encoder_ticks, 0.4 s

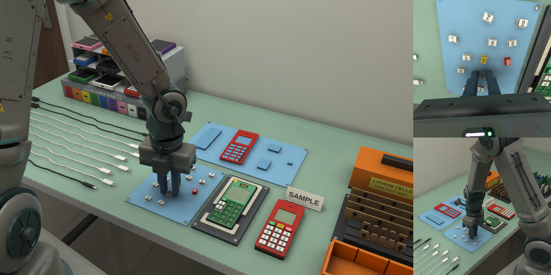R joints -24 25 -29 134 27 27 136, 411 -11 21, -1 0 -100, 30 -95 0, 17. Torso joints 481. Base. Camera -50 -434 588, 67 47 -57, 58 -82 0
1779,2330,1721,3575,2351,2353,3591,17,481,0,0,2048

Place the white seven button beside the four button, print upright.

1772,2323,1713,3574,2344,2360,3597,10,481,0,0,2048
